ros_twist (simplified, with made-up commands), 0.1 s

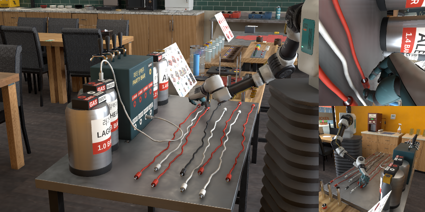R 293 -707 20, -29 -65 -70, 91 -41 0, 11, tips 15 28 125, 15 65 125, 6 43 74, -10 40 66, -21 39 59. Base. Camera 667 1259 630, -8 -95 -30, -100 9 0

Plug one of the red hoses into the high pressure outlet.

twist: {linear: {x: -0.002, y: 0.002, z: -0.023}, angular: {x: 0.00, y: 0.00, z: 0.00}}
gripper: {position: 0.011}
thumb: {thumb_x: 0.000, thumb_y: 0.000, thumb_z: 0.000}
index: {index_x: 0.000, index_y: 0.000, index_z: 0.000}
middle: {middle_x: 0.000, middle_y: 0.000, middle_z: 0.000}
ring: {ring_x: 0.000, ring_y: 0.000, ring_z: 0.000}
little: {little_x: 0.000, little_y: 0.000, little_z: 0.000}
cmd_vel: {linear: {x: 0.000, y: 0.000}, angular: {z: 0.00}}
